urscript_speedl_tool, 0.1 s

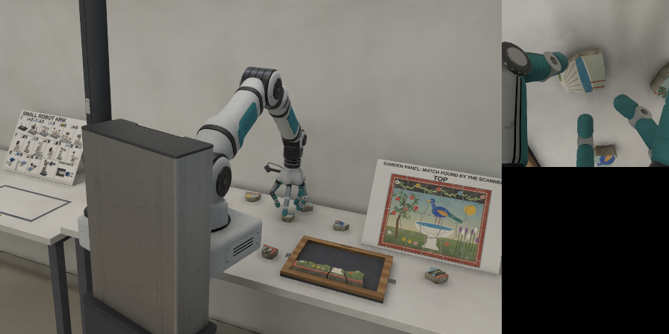R 177 685 1550, 0 100 0, 99 0 11, 62, tips 0 -39 146, 113 -37 129, 22 31 146, -23 31 147, -113 -37 129. Base. Camera 746, 2 33 94, 100 -5 0

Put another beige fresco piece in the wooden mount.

speedl(in_tool([0.000, 0.001, 0.106, 0.00, 0.00, 0.00]), a=5)
rq_move(155)
set_thumb([0.000, 0.000, 0.000])
set_index([0.000, 0.000, 0.000])
set_middle([0.000, 0.000, 0.000])
set_ring([0.000, 0.000, 0.000])
set_little([0.000, 0.000, 0.000])
set_base([0.000, 0.000, 0.00])
